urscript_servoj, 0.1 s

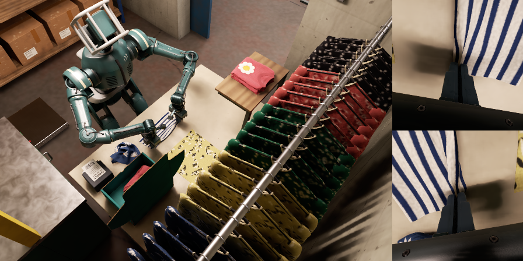R joints 79 31 -92 95 81 -84 -26, 462 -109 27, -2 0 -100, 100 1 -2, 2. L joints 74 34 -87 100 76 -87 -24, 449 124 27, 0 0 -100, -100 -1 0, 2. Torso joints 353. Base. Camera 1176 -590 1501, -34 42 -84, 75 66 3
servoj([1.3741, 0.5355, -1.6009, 1.6509, 1.4106, -1.4645, -0.4519]) # right
rq_move(249) # right
servoj([1.2984, 0.5990, -1.5149, 1.7436, 1.3293, -1.5169, -0.4150]) # left
rq_move(249) # left
set_torso([0.353])
set_base([0.000, 0.000, 0.0000])

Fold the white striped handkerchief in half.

servoj([1.4001, 0.5630, -1.5860, 1.7313, 1.4072, -1.4879, -0.4018]) # right
rq_move(242) # right
servoj([1.3226, 0.6150, -1.4949, 1.7928, 1.3563, -1.5536, -0.3884]) # left
rq_move(242) # left
set_base([0.000, 0.000, -0.0001])
